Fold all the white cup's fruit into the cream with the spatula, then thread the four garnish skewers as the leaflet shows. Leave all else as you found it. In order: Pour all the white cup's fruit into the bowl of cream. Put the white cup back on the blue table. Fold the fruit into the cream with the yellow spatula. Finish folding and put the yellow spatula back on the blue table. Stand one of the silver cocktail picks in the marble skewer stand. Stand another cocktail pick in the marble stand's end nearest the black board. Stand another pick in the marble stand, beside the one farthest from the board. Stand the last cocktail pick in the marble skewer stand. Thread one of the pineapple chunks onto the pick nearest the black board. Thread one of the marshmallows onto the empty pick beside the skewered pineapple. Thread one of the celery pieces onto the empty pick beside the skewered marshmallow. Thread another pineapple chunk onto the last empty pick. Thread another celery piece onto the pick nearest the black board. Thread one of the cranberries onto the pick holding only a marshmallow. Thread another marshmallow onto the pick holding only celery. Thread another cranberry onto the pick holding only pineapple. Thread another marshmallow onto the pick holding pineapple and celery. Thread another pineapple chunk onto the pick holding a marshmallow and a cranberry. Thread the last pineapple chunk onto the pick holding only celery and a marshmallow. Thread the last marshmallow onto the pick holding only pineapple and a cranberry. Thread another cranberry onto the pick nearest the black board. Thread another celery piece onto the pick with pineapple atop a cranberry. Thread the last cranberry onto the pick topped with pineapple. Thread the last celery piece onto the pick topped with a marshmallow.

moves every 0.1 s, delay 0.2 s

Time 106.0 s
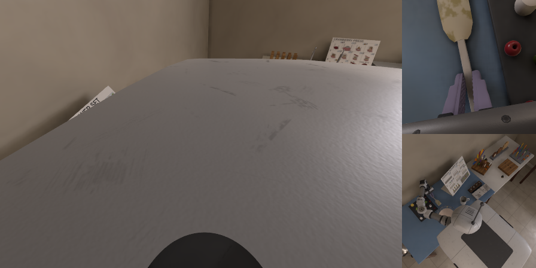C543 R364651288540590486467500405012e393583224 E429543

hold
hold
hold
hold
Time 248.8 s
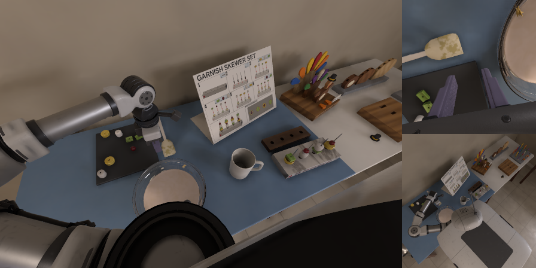C552 R450623331500600500533500406038e405556256 E478552

R437514482
R438516480
R441516479
R448515481500500500500
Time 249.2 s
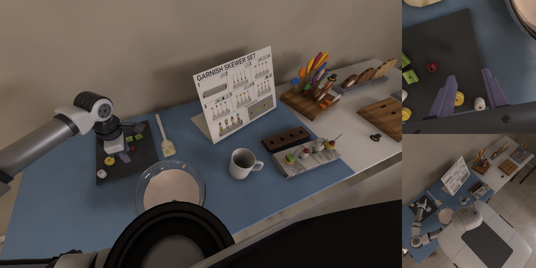C552 R424629323500600500533500406038e404561237 E478552

R457512485
R470508490
R483505494
R493502497
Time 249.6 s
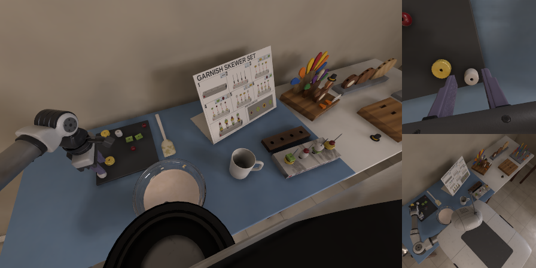C552 R408634318501600500533500406038e406564228 E478552

hold
hold
R500505501
R500511501e499508501
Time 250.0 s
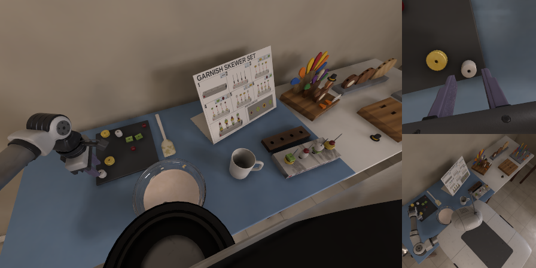C552 R407634317500600500533500406038e406564227 E478552

R500518500499500500500e498513503
R500521500
R500519500
R500515500
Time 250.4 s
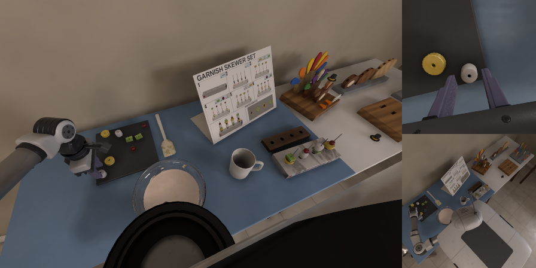C552 R407642317500600499533499406038e405569228 E478552

R500507500
hold
hold
R500500500500500500480
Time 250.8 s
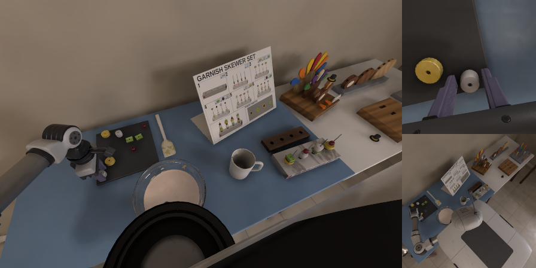C552 R407645317500600499533499406038e405571228 E478552

hold
hold
hold
hold
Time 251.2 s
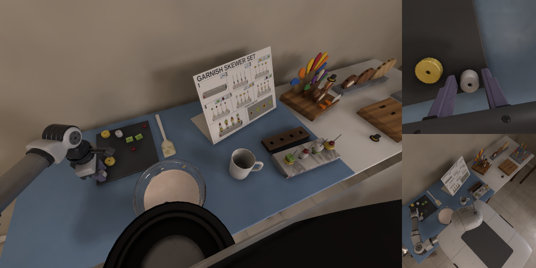C552 R407645317500600499533499406028e405571228 E478552

hold
hold
hold
hold
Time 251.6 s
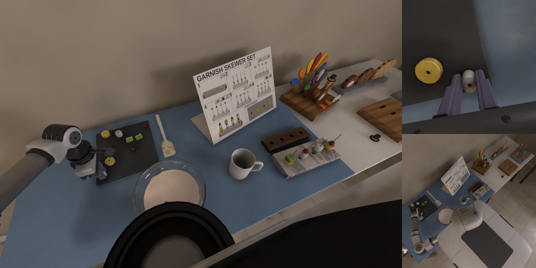C552 R407645317500600499533499406020e405571228 E478552

hold
R500494500
R500486500
R503474500
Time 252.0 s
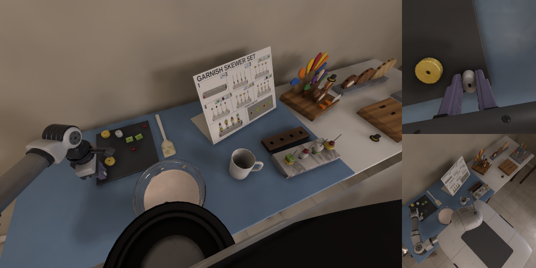C552 R407645317500600499533499406020e405571228 E478552

R509467502
R523469504
R538476507
R551481510
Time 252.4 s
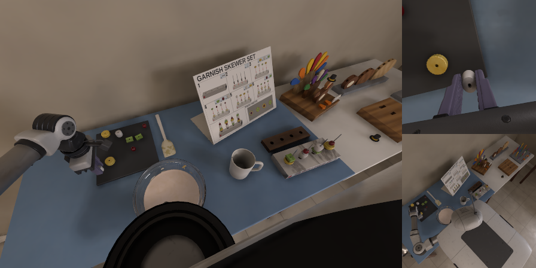C552 R413631318500600500533500406020e405564228 E478552

R559483511500500500500
R562484511
R563484512
R563484512
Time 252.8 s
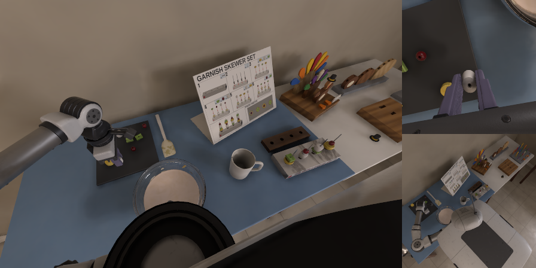C552 R435625322500600499533500406020e404558237 E478552

R563485511501500500500
R563485510
R564487508
R564489506
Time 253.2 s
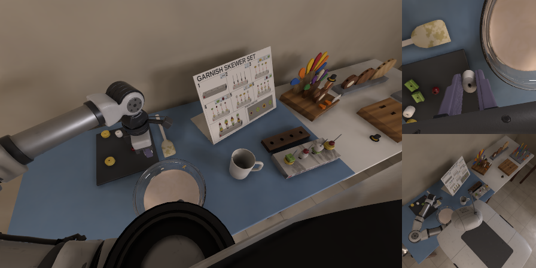C552 R465617327499600500534500406020e406552256 E478552

R565490504
R565491502
R566493500e527497559
R566494498e531506561
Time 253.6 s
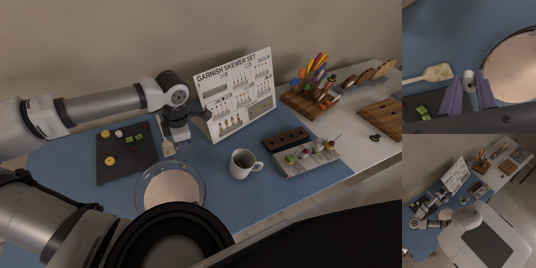C552 R493613328499600500534500406020e413545280 E478552

R565496496e538500558
R565498494e546493554
R566499492e550506555
R566499492501499499500e554510551
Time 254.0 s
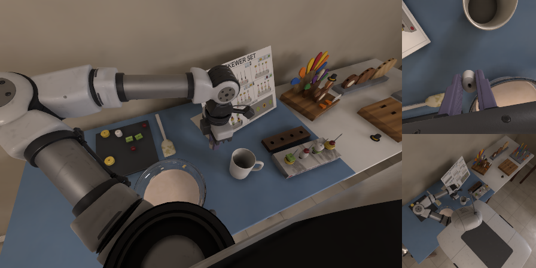C552 R517611327499600500534500406020e430544306 E478552

R565500492
R564500492
R565500494
R565501500
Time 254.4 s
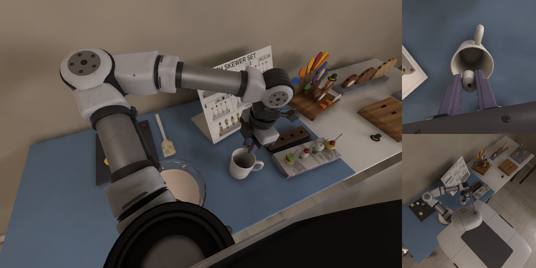C552 R545611323499600500534500406020e455544325 E478552

R563501505
R556501510
R546501512
R532501511
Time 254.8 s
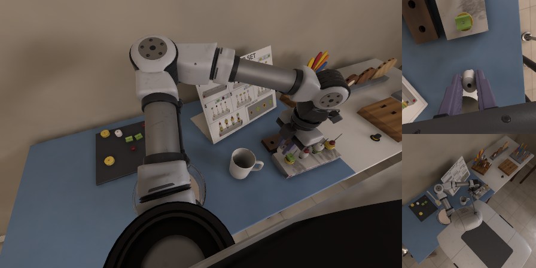C552 R573612325499600500535500406020e481544333 E478552

R519501508
R508501505
hold
hold
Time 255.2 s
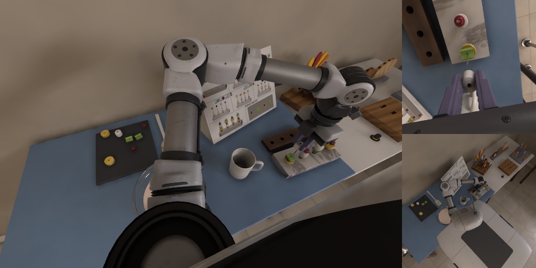C552 R581612327500600500534500406020e491546334 E478552

hold
R504500501500501500500
R507500502
R507501502
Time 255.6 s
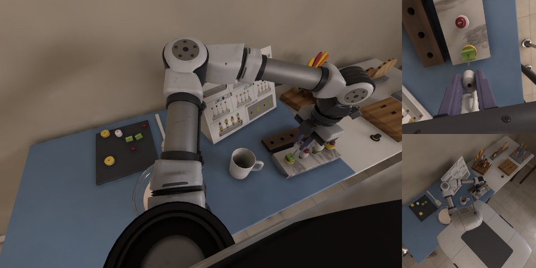C552 R581612328500600500534500406020e491546334 E478552

R505501502
R503503501
R501506500
R500509500
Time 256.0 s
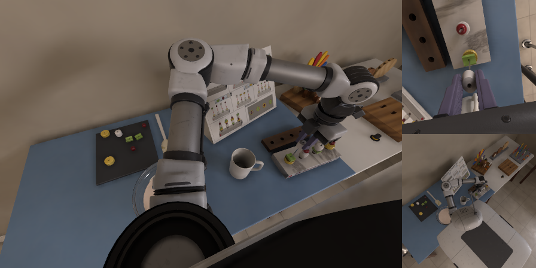C552 R584613328500600500534500406020e494546335 E478552

R500511500
R500516500
R500521500
R500524500
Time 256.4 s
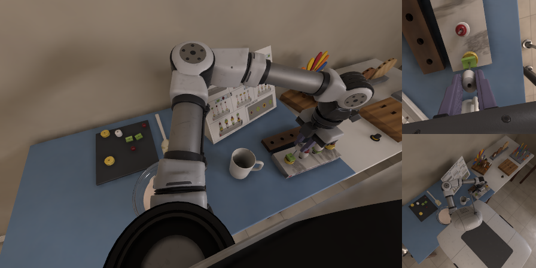C552 R584618328500600500534500406020e494549335 E478552

R500524500
R500519500
R500513501
hold
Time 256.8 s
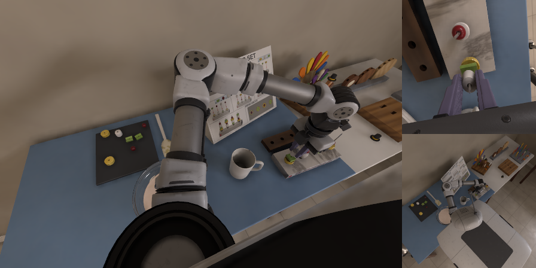C552 R584627328500600500534500406020e495553336 E478552

R499502500
hold
hold
R500500500501500500519
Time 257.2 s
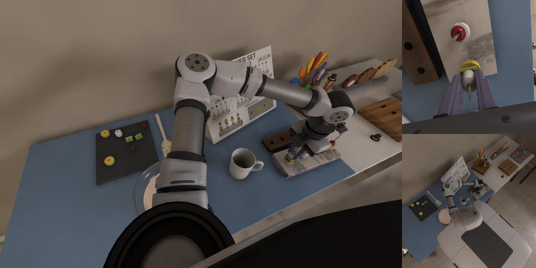C552 R584629328500600500534500406020e495554337 E478552

hold
hold
hold
hold
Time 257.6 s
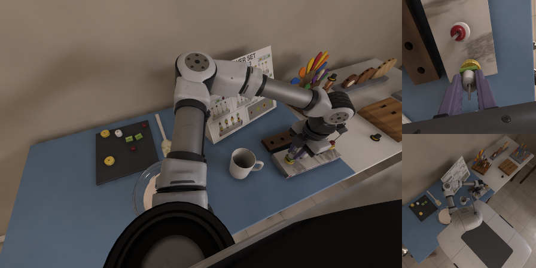C552 R584629328500600501534501406034e495554337 E478552

hold
R500498500
R500493500
R500485500
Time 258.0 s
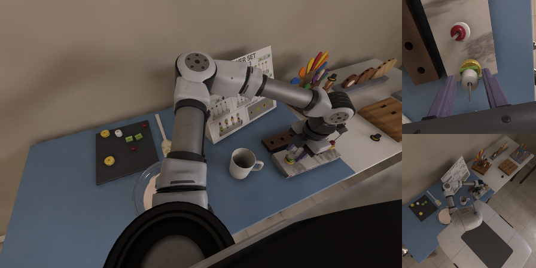C552 R584628328500600501534501406039e495553336 E478552

R499473500
R497465500499500500507
R487469502
R474479504
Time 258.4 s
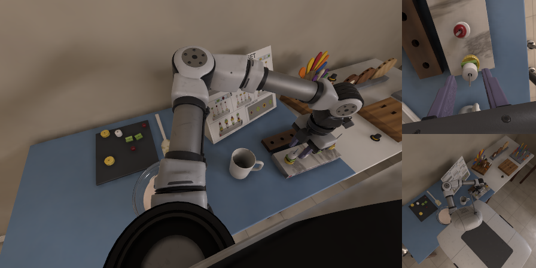C552 R583618328500600500534500406039e493549335 E478552

R457490507
R444497509
R436500510e436503488
R434501511
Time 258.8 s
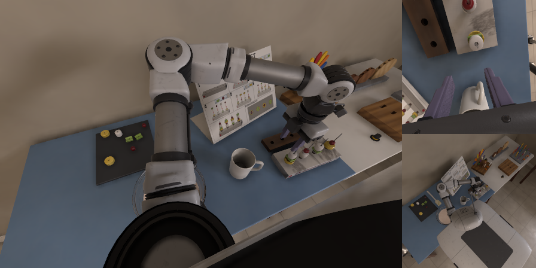C552 R563612332500600500534500406046e476545332 E478552

R433501511
R433501510
R433501510
R433502510
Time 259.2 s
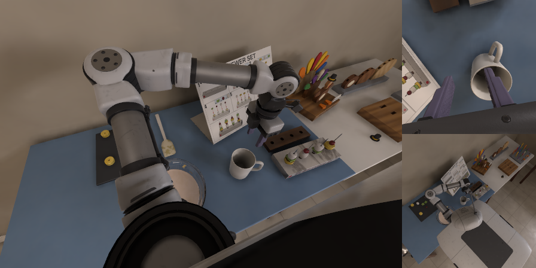C552 R535613336501600501534500406046e448547322 E478552

R432503508
R432504505
R433506504
R433507502
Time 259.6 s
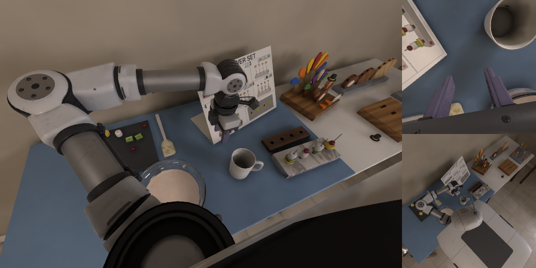C552 R509614339500600501533500406046e425550304 E478552

R433509501
R433510499
R433512496
R434513494e480516448
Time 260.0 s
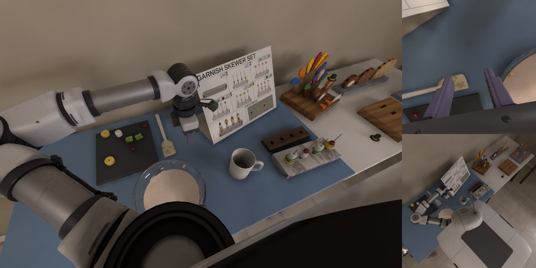C552 R477618339500600501533501406046e411555281 E478552

R434514493
R435515493
R435515492
R435515492499500500500
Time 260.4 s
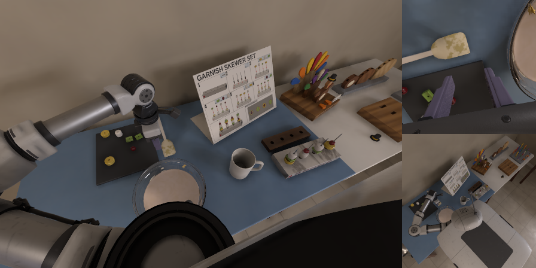C552 R453624337500600501534501406046e404562259 E478552

R435515491
R436515492
R442514493
R452511494
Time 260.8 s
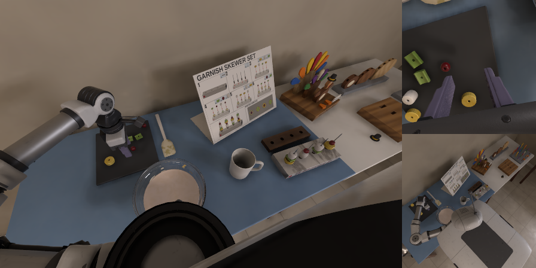C552 R425630333501600500533500406046e403566245 E478552

R466508495
R479505497
R490502499
hold
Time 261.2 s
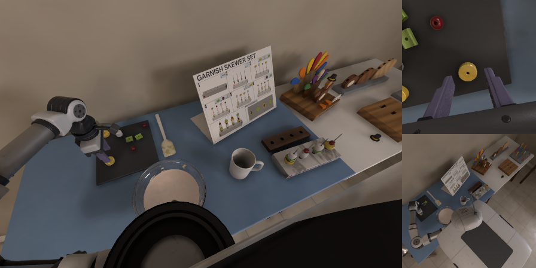C552 R409634331501600500533500406046e403568240 E478552

hold
hold
R500506502
R500512502
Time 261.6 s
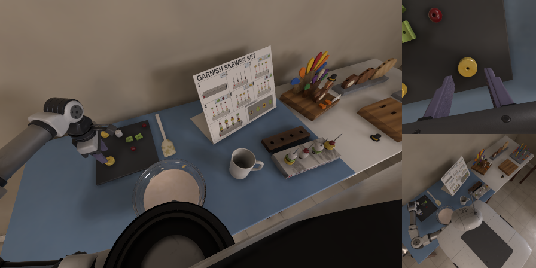C552 R408634331500600500534500406046e403568240 E478552

R500519502
R500523501
R500521501500500501500
R500516500
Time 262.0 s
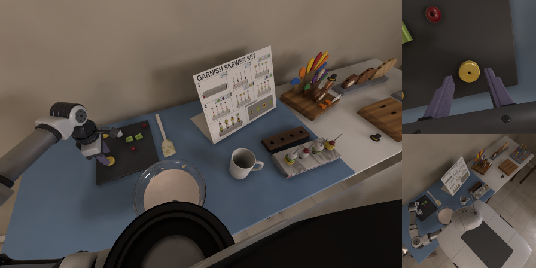C552 R409641332500600500534500406046e403572242 E478552

R500509500
hold
R500500500
R500499500500500500497
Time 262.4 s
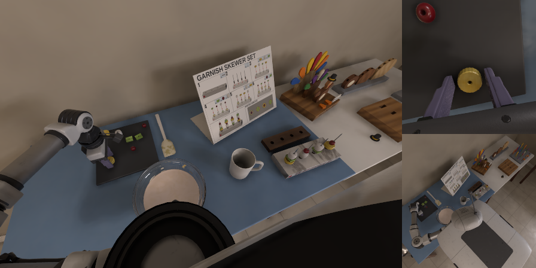C552 R408646332500600500534500406046e403574242 E478552

hold
R500500500
R500500500500500500497
hold
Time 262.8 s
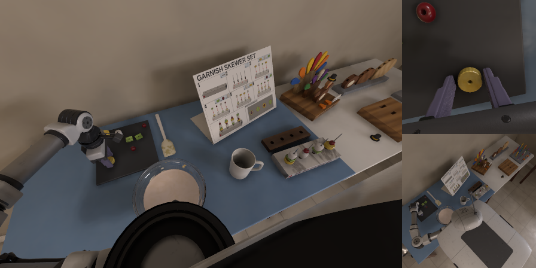C552 R408645332499600500534500406043e403573242 E478552

R500500500500500500497
hold
R500500500500500500497
hold
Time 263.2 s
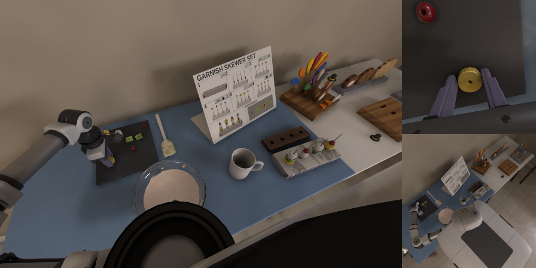C552 R408645332499600500534500406035e403574242 E478552

R500500500500500500497
hold
hold
hold
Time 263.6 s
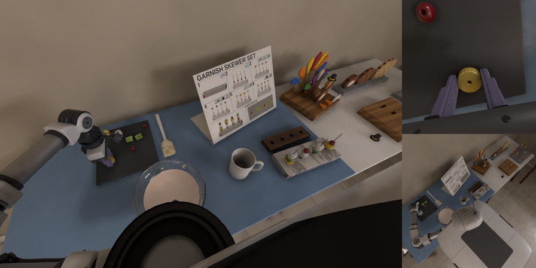C552 R408645332500600500534500406034e403574242 E478552

hold
R500494500
R501486500e500498497
R503474500e501491498
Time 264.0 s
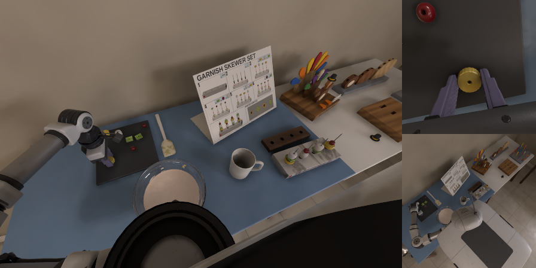C552 R409645332500600500534500406034e403573242 E478552

R507466501
R521468502
R536473503
R550481504
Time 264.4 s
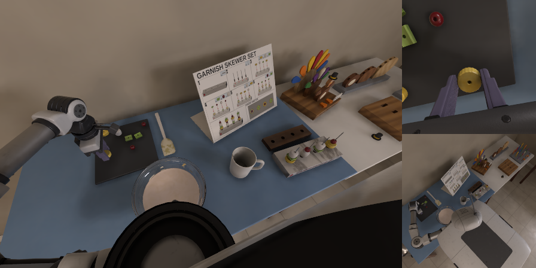C552 R415629332499600500534501406034e403566242 E478552

R558483506
R563484506
R563484506
R564484505e503491536
